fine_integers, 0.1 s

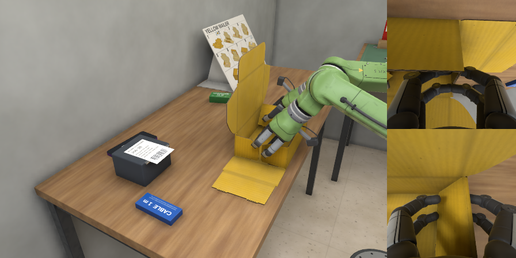R 567 -97 36, 68 -5 -73, -1 -100 6, 42, tips 19 -25 130, 18 33 131, -18 31 131, -18 -32 132. L 534 106 48, 58 0 -81, 1 100 0, 0, tips 18 8 130, 18 -6 130, -18 -5 128, -18 5 128. Base. Camera 322 804 512, 46 -75 -48, -87 -50 -5
56696,-9735,3643,28693,128,11187,4231,1861,-2531,13046,1842,3299,13118,-1842,3117,13091,-1842,-3250,13185,53427,10645,4778,115,25208,15,0,1803,846,13035,1842,-587,12981,-1842,-531,12833,-1842,541,12787,0,0,0

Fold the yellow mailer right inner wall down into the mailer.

56885,-10104,3152,28789,86,11088,3971,1860,-2367,13043,1842,3174,13098,-1842,2920,13064,-1842,-3265,13178,53367,10699,3872,56,25334,-3,49,1819,-162,12389,1842,809,12103,-1842,772,12023,-1842,-757,12025,2,14,7
